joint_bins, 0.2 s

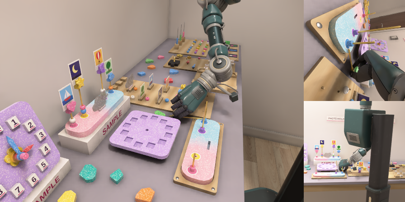R joints 55 57 -113 116 -22 -53 53, 445 -181 834, 50 -40 -77, 63 78 1, 2, tips 15 35 124, 16 59 125, 7 44 70, -10 40 61, -21 40 55. Torso joints 802. Base. Camera 669 381 1255, -20 -83 -52, -97 23 1

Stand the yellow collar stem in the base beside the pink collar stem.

128 128 128 128 128 128 128 0 128 128 128 128 128 128 128 128 127 128 128 127 128 128 127 128 128 128 128
